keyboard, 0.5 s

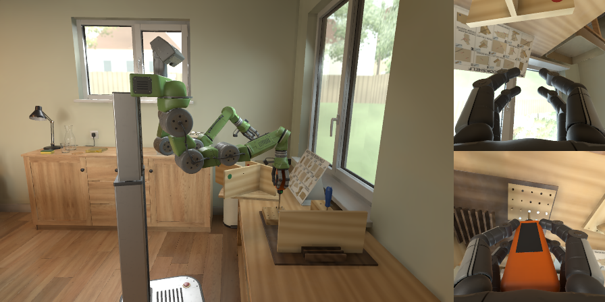R 277 437 1271, 3 100 1, -17 0 99, 30, tips 19 -22 145, 18 24 145, -18 26 146, -18 -25 146. L 183 260 1711, 68 64 35, -45 0 89, 30, tips 19 23 146, 18 -23 147, -18 -23 146, -18 23 147. Base. Camera 1362, 0 20 98, 100 -1 0

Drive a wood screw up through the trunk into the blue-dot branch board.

R> d2 f7 w2 x15
